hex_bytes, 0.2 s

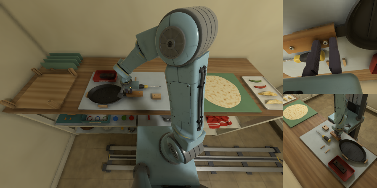R -91 517 367, 0 100 0, -100 0 5, 17. Camera 589, 0 83 55, 100 0 0

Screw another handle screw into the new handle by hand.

8297EC7FF8007FC284C21
